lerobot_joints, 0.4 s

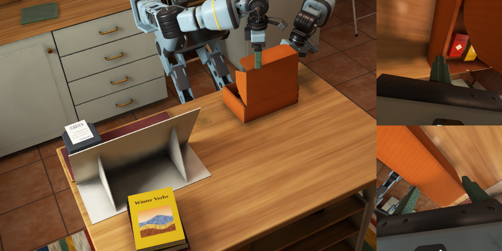R joints 137 9 -83 64 99 -104 -3, 586 -45 252, -1 0 -100, 87 -50 -1, 93. L joints 120 46 -90 107 101 -67 58, 505 129 88, 0 -43 -90, 0 -90 43, 0. Torso joints 311. Base. Camera 1815 -821 1163, -71 28 -64, 43 90 -9
{"right_j1.pos": 137.3, "right_j2.pos": 9.4, "right_j3.pos": -82.9, "right_j4.pos": 64.3, "right_j5.pos": 99.4, "right_j6.pos": -104.5, "right_j7.pos": -3.2, "right_grip.pos": 85, "left_j1.pos": 120.3, "left_j2.pos": 46.5, "left_j3.pos": -89.6, "left_j4.pos": 107.4, "left_j5.pos": 100.7, "left_j6.pos": -66.7, "left_j7.pos": 58.4, "left_grip.pos": 0, "t1.pos": 311.1, "forward.pos": 0.0, "left.pos": 0.0, "turn_left.pos": 0.0}

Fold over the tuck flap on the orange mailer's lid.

{"right_j1.pos": 134.7, "right_j2.pos": 12.2, "right_j3.pos": -85.4, "right_j4.pos": 73.3, "right_j5.pos": 97.4, "right_j6.pos": -99.4, "right_j7.pos": 1.5, "right_grip.pos": 77, "left_j1.pos": 119.7, "left_j2.pos": 46.1, "left_j3.pos": -90.2, "left_j4.pos": 107.0, "left_j5.pos": 99.8, "left_j6.pos": -66.4, "left_j7.pos": 58.3, "left_grip.pos": 0, "t1.pos": 312.8, "forward.pos": 0.0, "left.pos": 0.0, "turn_left.pos": 0.0}
